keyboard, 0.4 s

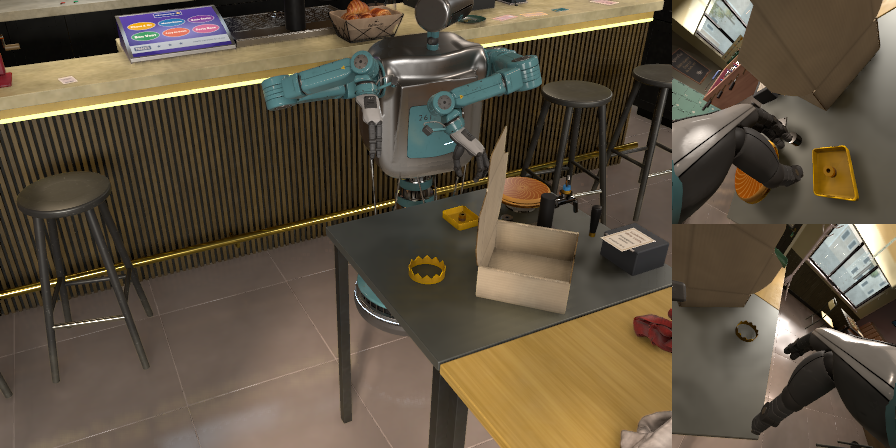R 84 727 1682, 0 100 0, 6 0 -100, 96, tips 15 -12 123, 21 106 124, 4 106 125. L 362 845 1716, 1 100 0, -84 0 54, 38, tips 15 -20 124, 24 -73 125, 6 -73 125. Base. Camera 997, -2 50 86, 100 3 0

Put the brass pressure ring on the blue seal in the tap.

L> a9 f81 s3 e4
